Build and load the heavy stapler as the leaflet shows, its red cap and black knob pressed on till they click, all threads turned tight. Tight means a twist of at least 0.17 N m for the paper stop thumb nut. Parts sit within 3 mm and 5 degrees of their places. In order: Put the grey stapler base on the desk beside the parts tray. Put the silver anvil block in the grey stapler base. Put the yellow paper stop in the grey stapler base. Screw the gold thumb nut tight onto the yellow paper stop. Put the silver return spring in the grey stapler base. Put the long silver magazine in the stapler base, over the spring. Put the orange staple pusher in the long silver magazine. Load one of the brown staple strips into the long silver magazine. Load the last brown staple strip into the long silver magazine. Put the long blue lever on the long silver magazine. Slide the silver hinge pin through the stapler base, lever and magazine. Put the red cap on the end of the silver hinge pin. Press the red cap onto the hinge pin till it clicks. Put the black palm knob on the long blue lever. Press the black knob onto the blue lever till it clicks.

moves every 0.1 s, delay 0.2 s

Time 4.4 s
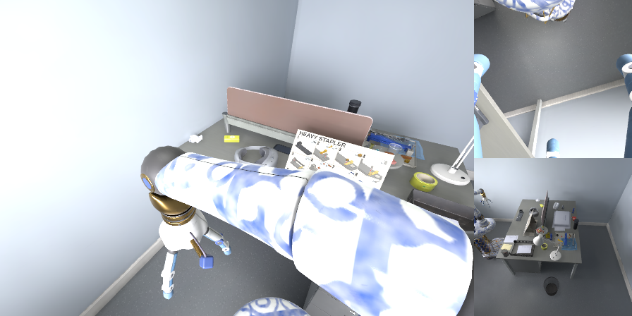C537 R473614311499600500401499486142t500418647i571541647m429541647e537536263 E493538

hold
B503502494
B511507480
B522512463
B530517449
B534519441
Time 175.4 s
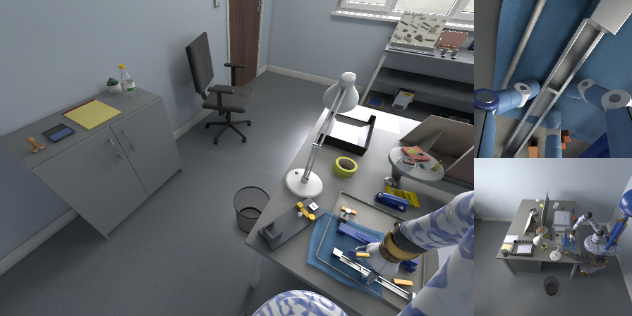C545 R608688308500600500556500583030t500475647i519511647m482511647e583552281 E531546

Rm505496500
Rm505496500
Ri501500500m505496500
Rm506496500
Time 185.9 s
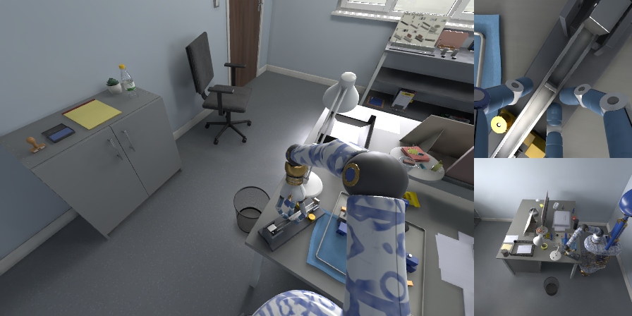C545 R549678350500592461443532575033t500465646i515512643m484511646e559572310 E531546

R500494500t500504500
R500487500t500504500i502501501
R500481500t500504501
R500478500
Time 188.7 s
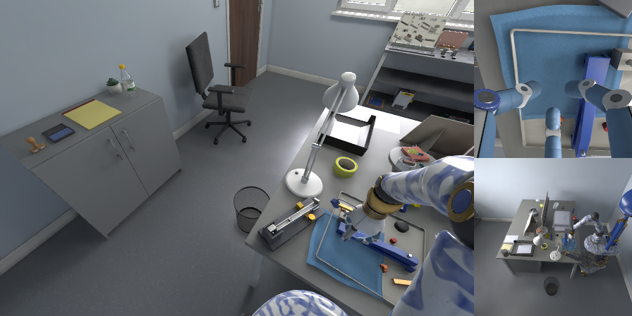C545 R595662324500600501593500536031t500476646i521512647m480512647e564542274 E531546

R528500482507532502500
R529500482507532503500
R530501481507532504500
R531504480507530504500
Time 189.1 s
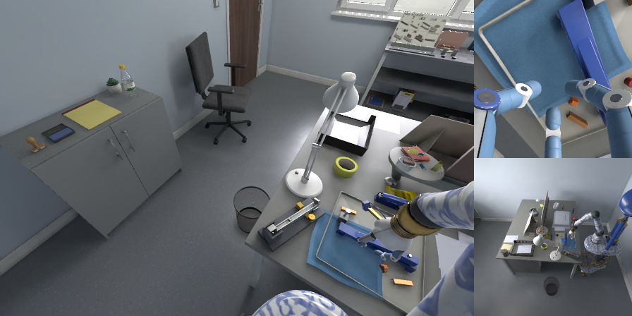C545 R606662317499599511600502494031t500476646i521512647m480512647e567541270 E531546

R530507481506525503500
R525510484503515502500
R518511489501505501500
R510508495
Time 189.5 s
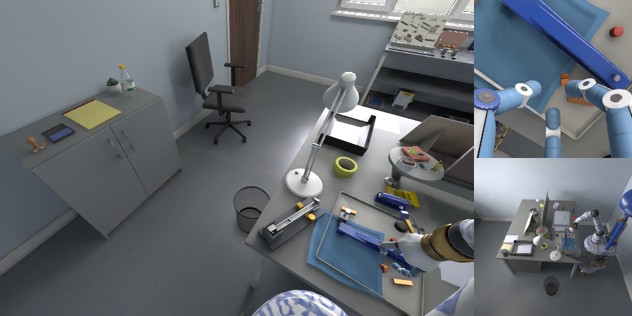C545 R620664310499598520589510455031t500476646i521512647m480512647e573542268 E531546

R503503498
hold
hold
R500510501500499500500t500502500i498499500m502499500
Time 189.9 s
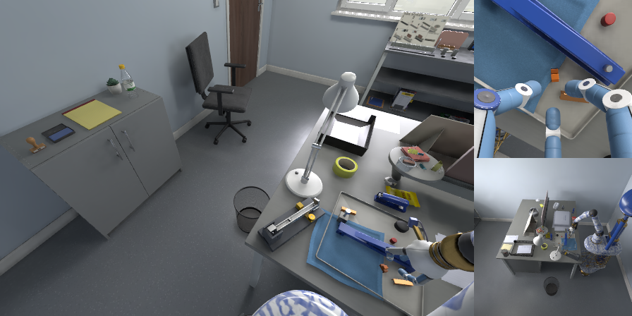C545 R623667307499598521588511454031t500476646i521512647m480512647e577544268 E531546

R501521501500497500500t500504498i494496497m507496497
R502528501500496500500t500501500i498499500m502499500
R502529501500496500500t500505498i493496497m507496497
R501527500500497500500t500510496i487493493m513493493
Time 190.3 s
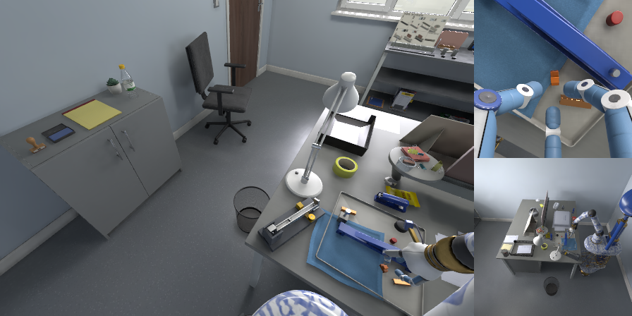C545 R624673308499598521589511456025t500479645i518510646m483510646e580546270 E531546

R500523500t500499500i499500500m501500500
R500517500500499499500t500496503i505503503m494503503
R500512500t500494504
R500508500i507504503
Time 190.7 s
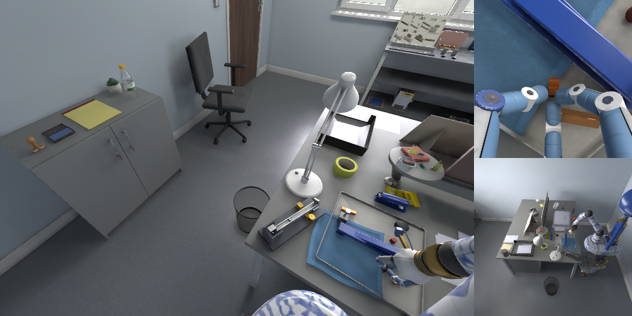C545 R624684308498598520591511459011t500483644i510506642m490506643e589552274 E531546

Ri503502501
Rm499501500
hold
Rt500504500i498499500m503499500
Rt500506500i496497500m505497500
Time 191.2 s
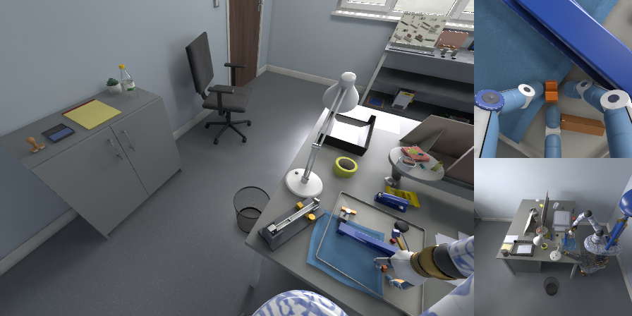C545 R624687308498598520591510460027t500479647i519511647m482510647e592554275 E531546

Rt500506500
Rt500506500i495497500m505497500
Rt500506500i495498500m505497500
Ri498499500m505497500
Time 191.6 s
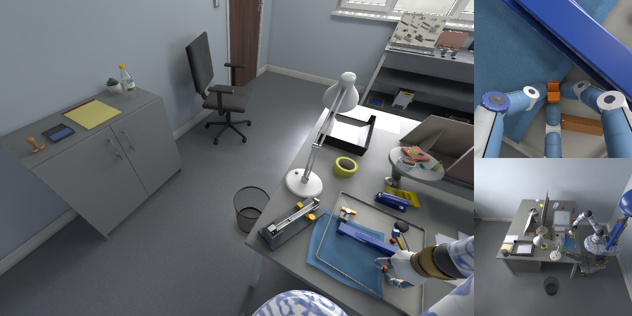C545 R624687308498598520591510460017t500485647i516509647m486508647e591554275 E531546

Rt500502499m501499499
Rt500506496i493495496m506496496
Rt500510494i487492493m511494493
Rt500512494i484490491m514492492
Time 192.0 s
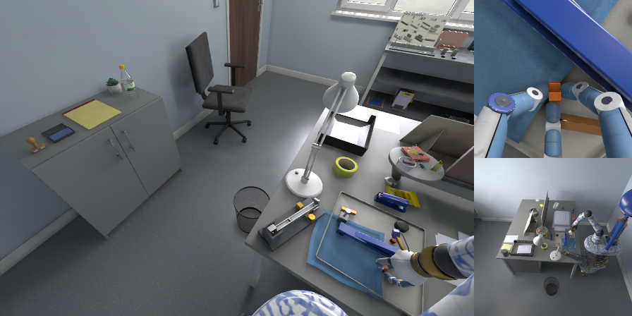C545 R624687308498598520591510460013t500487648i515509648m488507647e591554275 E531546

hold
hold
R500492500m512494493
R500483500
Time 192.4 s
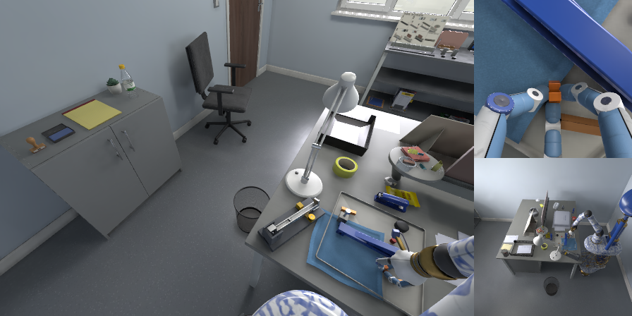C545 R624687308498598520591510460010t500488647i513508647m490506646e591554275 E531546

R500475500
R500472500
R500481500
hold
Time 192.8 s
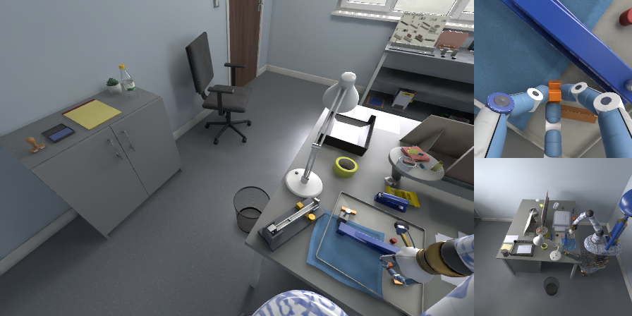C545 R624677308498598520591510460010t500488647i513508647m490506646e584549272 E531546

hold
hold
R500487500i486489491
R499475501500499500500
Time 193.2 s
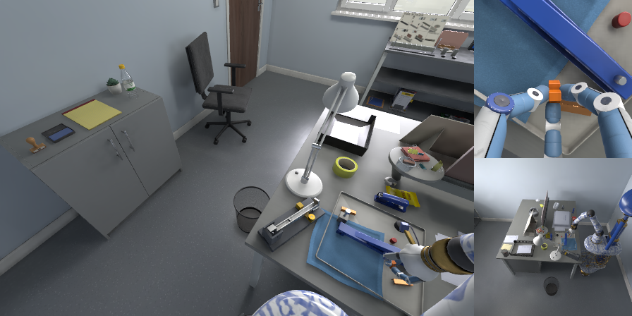C545 R624675308498598520591510460010t500488647i513508647m490506646e583548272 E531546

R490470506500491500500
R481473512501483499500
R473482517501475499500
R467491520501470499500
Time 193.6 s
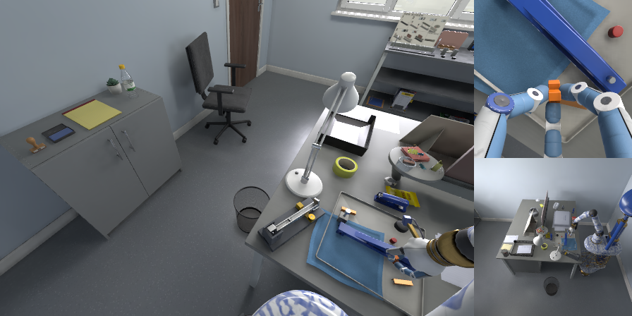C545 R621665310497598520594510469010t500488647i513508647m490506646e578544269 E531546

R465497522502467498500
R465499521503467498500
R465500521503468499500
R465500522504468499500
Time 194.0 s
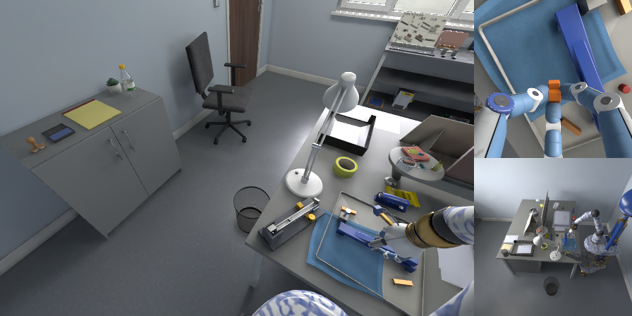C545 R604662319490598520598506520010t500488647i513508647m490506646e571541267 E531546

R465500522505467499500
R466500521505468499500
R466500522505468499500
R465500522506468499500
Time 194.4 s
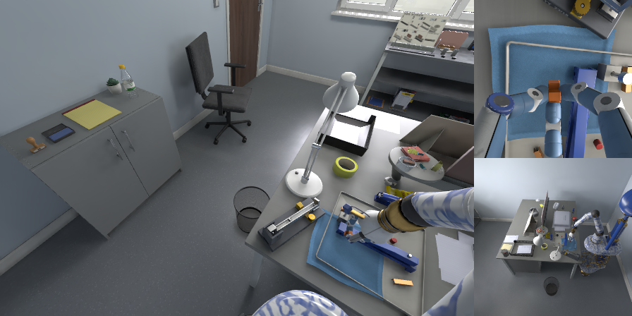C545 R590662327484597519581502559010t500488647i513508647m490506646e570541268 E531546

R464500521507468499500
R465501521507469499500
R465502522508469499500
R464504523508470499500
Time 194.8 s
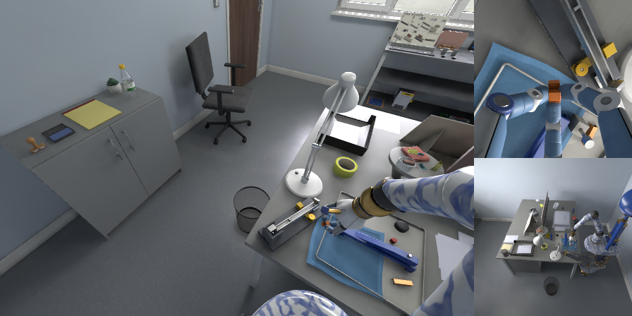C545 R574662336477596518544493590010t500488647i513508647m490506646e570542271 E531546

R466507521507475499500
R470511518506481499500
R478514513504490500500i486488491m511495494
R485515509
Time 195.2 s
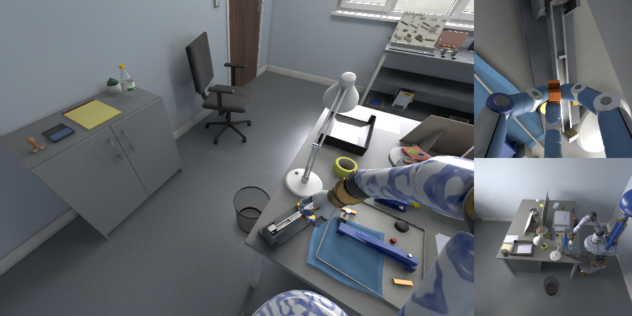C545 R557665346471594518501482598010t500488647i513508647m490506646e571546279 E531546

R493510505500500500500
R498503501
hold
hold
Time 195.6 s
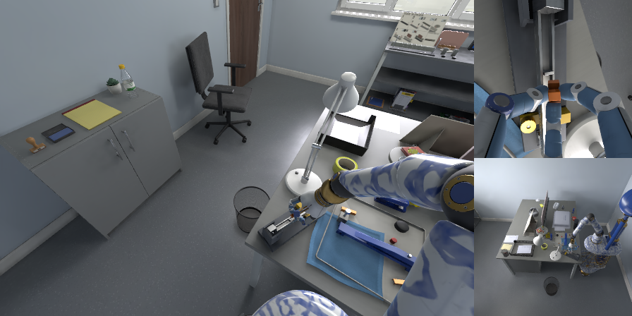C545 R553669349471594518498481598010t500488647i514507647m490506646e571549283 E531546

R501503501
R502507501
R502508501500499500500
R501505500
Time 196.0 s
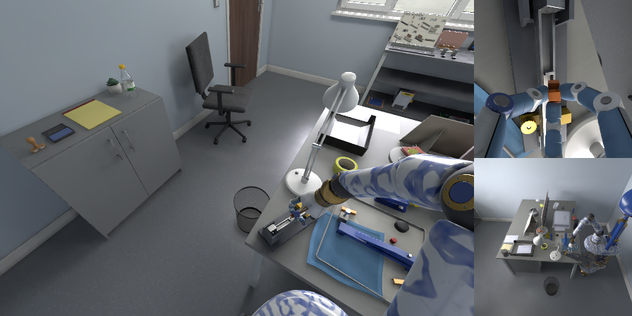C545 R553670349471594518499481598010t500488647i514507647m490506646e571549284 E531546

R500502500
R500501500
hold
hold
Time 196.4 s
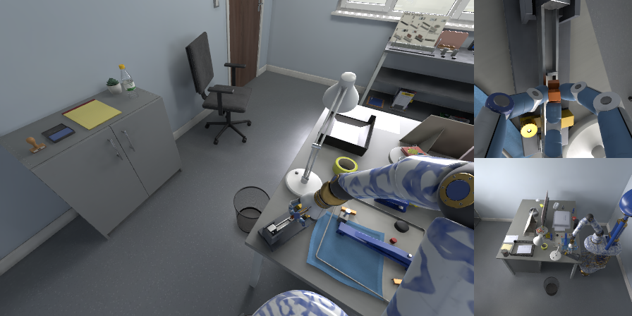C545 R554672349470594518498481598010t500488647i514507647m490506646e573551285 E531546

hold
R501501500
R501502500t501511494i485489490m510494494
R500504500
R499504500
R500504500
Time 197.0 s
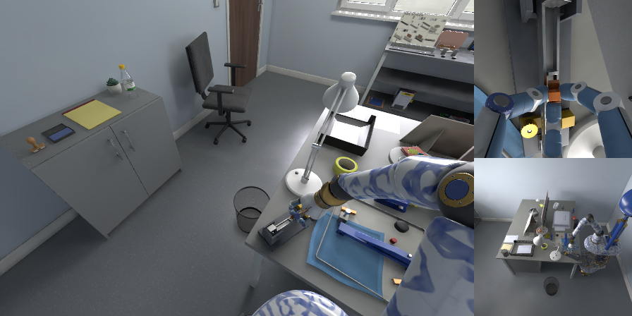C545 R554673349470594518498481598010t500488647i513507647m490506646e573551286 E531546

R501502499
R501502499
R500501499t501511495m510495495
R501501499
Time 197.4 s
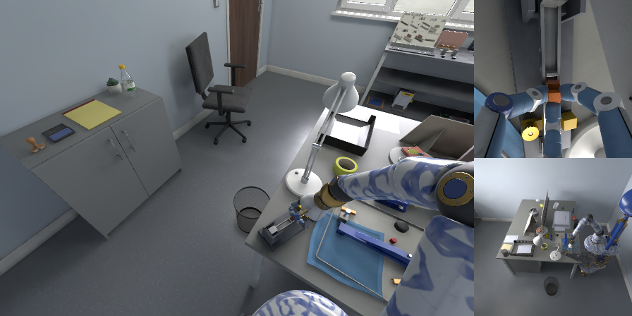C545 R554674349470594518498481598010t500488646i513507646m490506646e573552287 E531546

R501501499
R500500499
R499500499499500500500
R499500500498500499500
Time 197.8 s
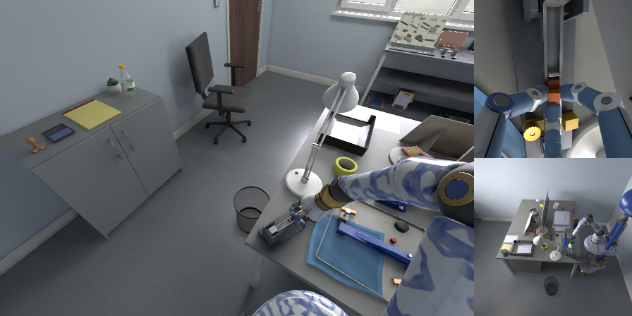C545 R554674348470594518498481598010t500488647i513507646m490506646e574552286 E531546

R499501500497500498500
R498501500496500498500
R498500501495500497500t501512494i486489491m509495495
R498500502493500495500
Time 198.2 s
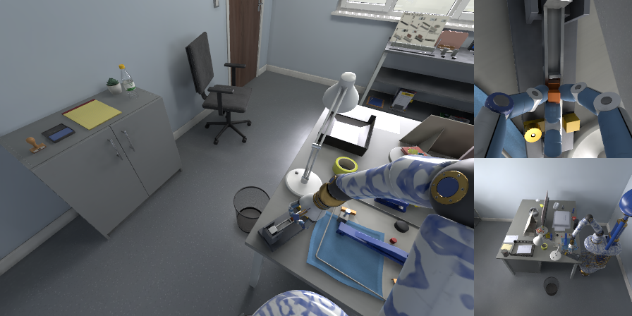C545 R554675348472595515497484599010t500488647i513507646m490506646e572552287 E531546

R498500502491500494500
R498500503491500495500
R499500503492500495500
R499500502492500495500
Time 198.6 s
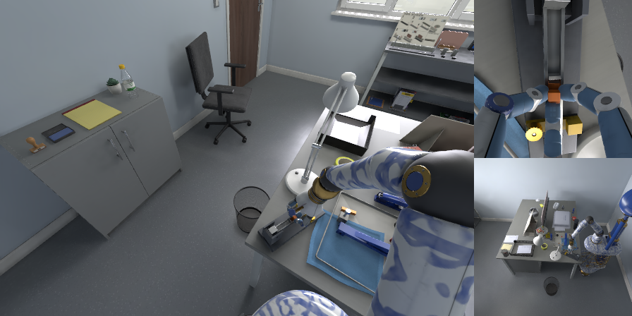C545 R553675348479598504497495600010t500488647i513507646m490506646e566553291 E531546

R498500501
R498501501
R499501500500500499500
hold
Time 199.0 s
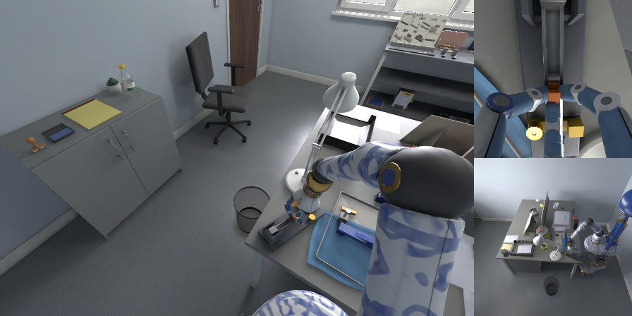C545 R553675349484599495497504600010t500488647i513507646m490506646e561555295 E531546

hold
hold
R500500500
Rt501506498i493494496m505498498
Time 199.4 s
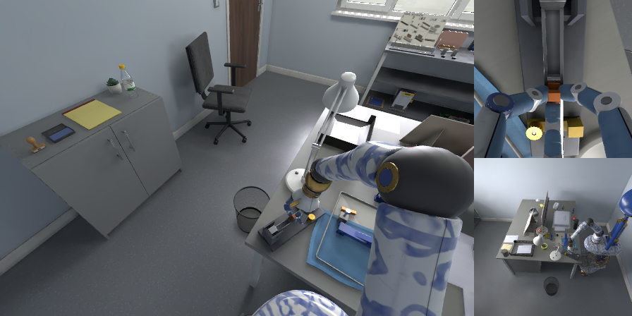C545 R553675349485599495497504600010t500488647i513508646m490506646e560555295 E531546

Rt500501500i499500500m501500500
Rt500499500i501500500m499500500
Rt500499500i501501500m498501500
Rt500498499i501501499
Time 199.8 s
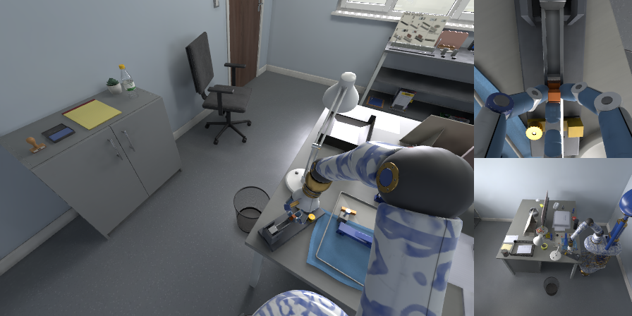C545 R553675349485599495497504600013t500487647i514509647m489506647e560555295 E531546

Rt500497499i502501499m497501499
Rt500496499i503501499m496502500
Rt500497500i502501500m496502500
R500500500i500500501
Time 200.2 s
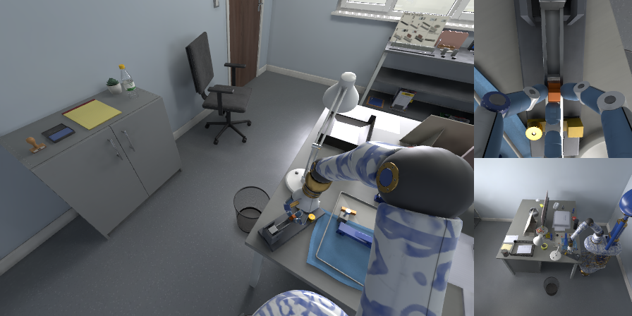C545 R553675349485599495497504600016t500484647i516509646m487507646e560555295 E531546

Ri498499500
R500497500i498499500
R500491500
R500485500t500499500
R500479500
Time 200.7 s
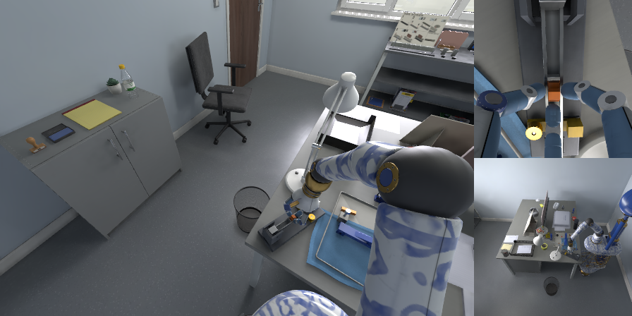C545 R552675349485599495497504600020t500482647i516509646m485509646e560555295 E531546

R500475500i501500500
R500472500
R500477500
R500488500
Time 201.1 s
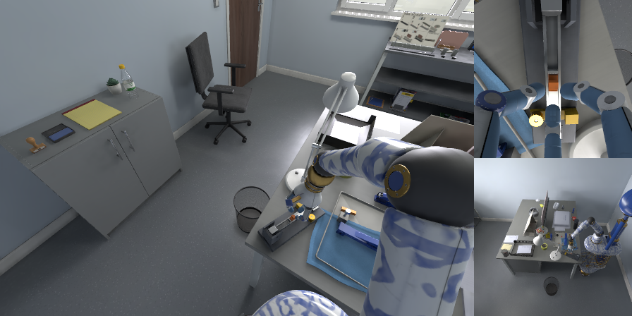C545 R552666349485599495497504600021t500481647i516509646m484509646e559551290 E531546

hold
hold
hold
R511500493500501500500t500495500i504503500m495503501
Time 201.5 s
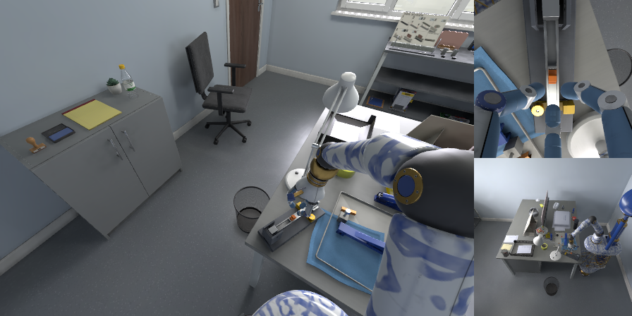C545 R552660349485599495497504600021t500481647i516509646m484509646e558548287 E531546

R522500486500502499500
R531500481500502498500
R535501478500502498500
R539501475500502498500
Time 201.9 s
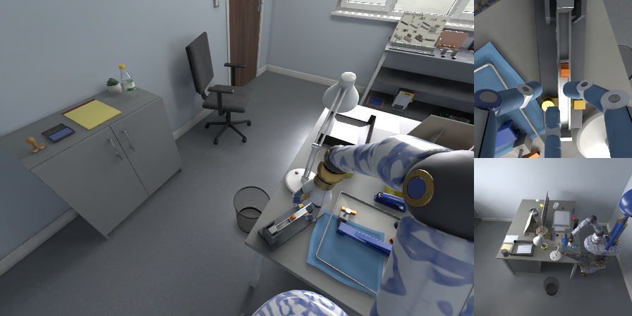C545 R559660345486599496499504600029t500477647i519511646m481511647e560548285 E531546

R542500473500502497500
R543500473500502497500
R543501472500502497500
R543501472500502497500
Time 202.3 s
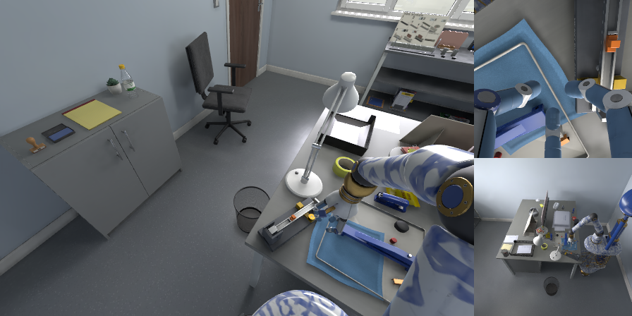C545 R577661335489599497502503600032t500476647i520512646m479512647e564545279 E531546

R543500473500502497500
R542500473500502497500
R543500473501503497500
R543501473501503497500
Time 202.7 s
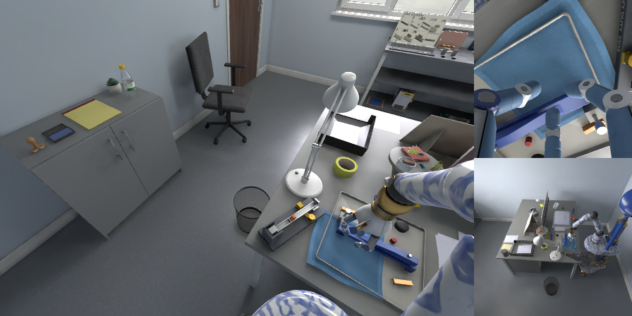C545 R596661323493600498505503600032t500476647i520512646m479512647e569543274 E531546

R543501472500502497500
R542502473500502497500
R541503474500502497500
R537505477500501497500
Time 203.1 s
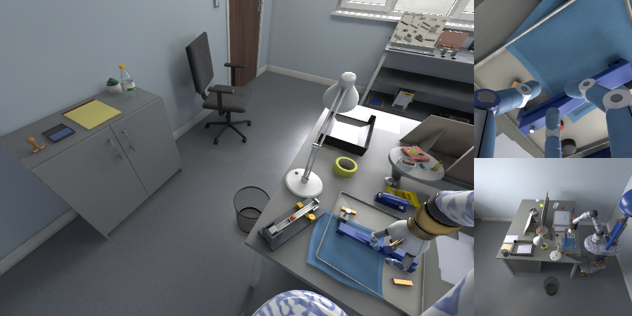C545 R615662312496600499509501600032t500476647i520512646m479512647e575543270 E531546

R531508481500501498500
R524510485
R517511489
R510507494
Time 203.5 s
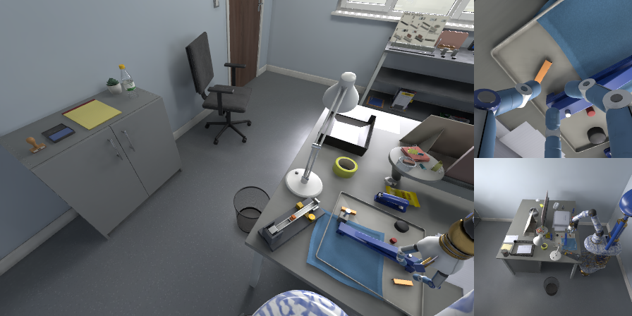C545 R631664303499600500511500599032t500476647i520512646m479512647e582546268 E531546

hold
hold
hold
hold
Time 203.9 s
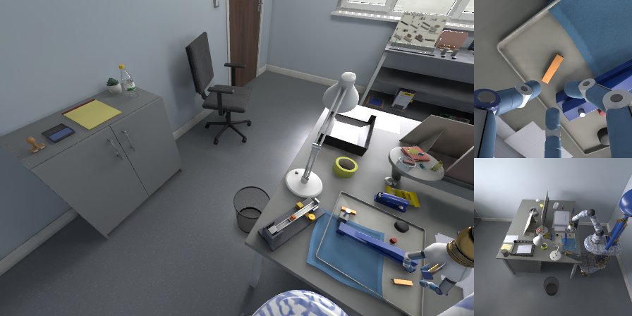C545 R635667300499600500511500599032t500476647i520512646m479512647e586548269 E531546

R499510500
R499521500
R499528501
R499529501
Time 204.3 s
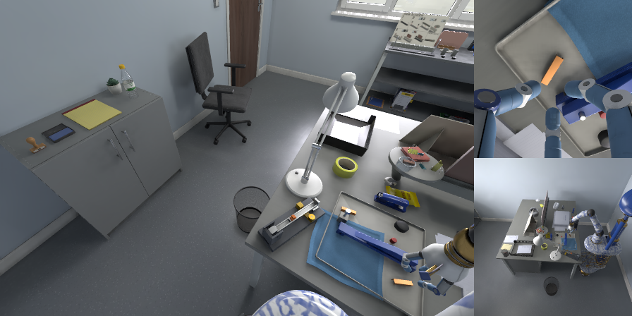C545 R634670300499600500511500599032t500476647i520512646m479512647e586548269 E531546

R499527500500500499500
R500523500
R500518500
R500513500
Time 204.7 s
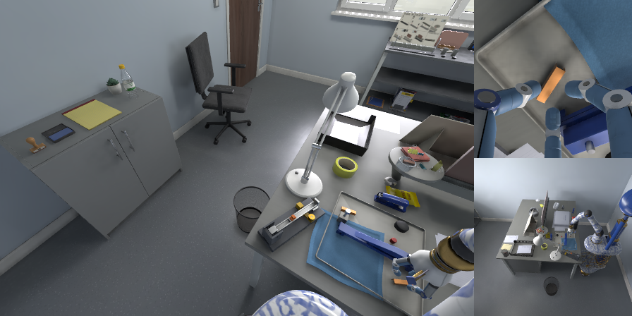C545 R634682301500600500511500599032t500476647i520512646m479512647e592554274 E531546

R500507500
hold
hold
hold
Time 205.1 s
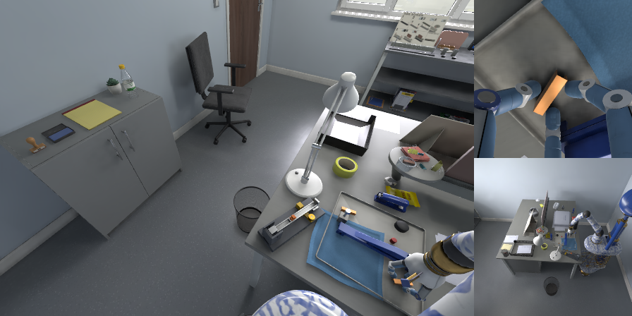C545 R634687301500600500511500599032t500476647i520512646m479512647e595557276 E531546

Rt500505500i496498500m505497499
hold
Rt500505500i496498500m505497500
Rt500505500i496497500m504498500
Rt500505500i496497500m504498500
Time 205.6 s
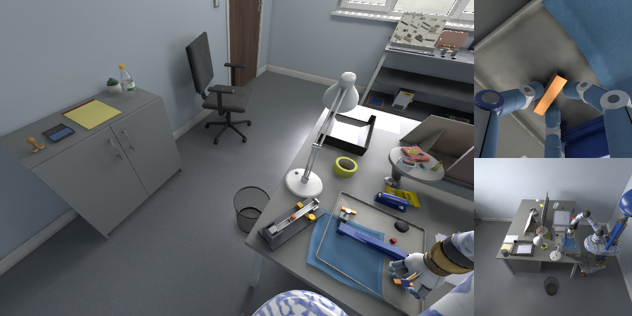C545 R634687301500600500511500599023t500481647i517510646m484509646e595557276 E531546

Rt500503500i496497500m505497500
Rt500500499i496497500m500499500
Ri495497499
Rt500500499i495496499
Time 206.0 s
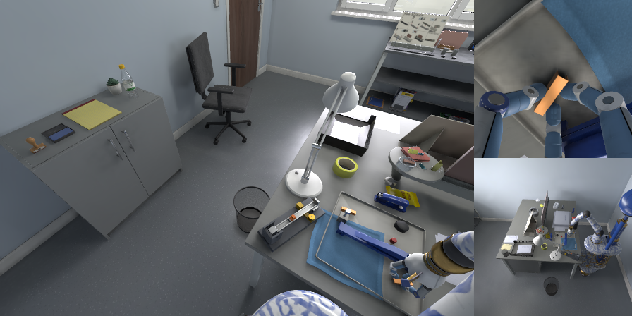C545 R634687301500600500511500599018t500483647i515509647m486509647e595557276 E531546

Ri495496500
Rt500503499i498498499m503498499
Rt500505498i497497497m505497497
Rm505497498
